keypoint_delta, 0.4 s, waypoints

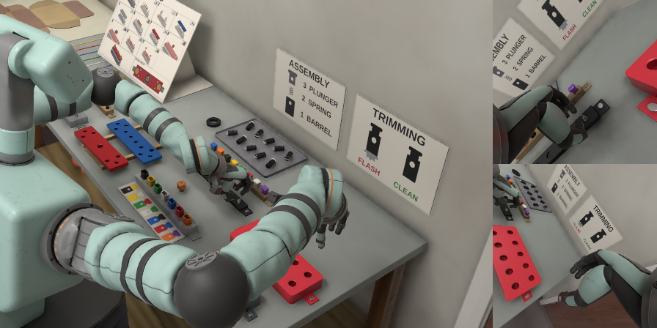R 172 741 780, 0 100 0, 56 0 83, 37, tips 13 14 105, 18 65 105, 3 64 106. L 2 912 1089, 7 100 5, -80 9 -59, 6, tips 15 -26 90, 15 -53 92, 5 -37 62. Base. Camera 934, 2 60 80, 100 -3 0

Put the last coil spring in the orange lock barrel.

R500500500497500496502500504t500500500i500500501m500500500 L504510497495499498503499502t500500500i500500500m500500500 B500500500
